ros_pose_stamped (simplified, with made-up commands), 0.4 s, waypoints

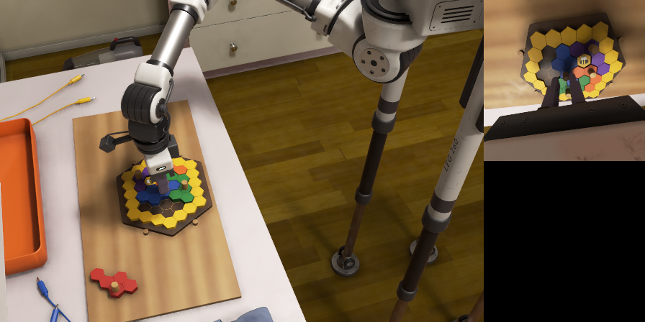R 700 32 821, -5 -1 -100, 13 -99 1, 20. Base. Camera 705 844 1766, -14 -66 -74, -98 21 0
pose: {position: {x: 0.7002, y: 0.0319, z: 0.8213}, orientation: {x: 0.998, y: 0.066, z: -0.025, w: 0.004}}
gripper: {position: 0.0198}
base: {forward: 0.0000, left: 0.0000, turn_left: 0.000}

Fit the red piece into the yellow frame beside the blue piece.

pose: {position: {x: 0.7707, y: 0.1612, z: 0.8285}, orientation: {x: 1.000, y: -0.020, z: -0.004, w: -0.001}}
gripper: {position: 0.0278}
base: {forward: -0.0002, left: 0.0000, turn_left: 0.000}
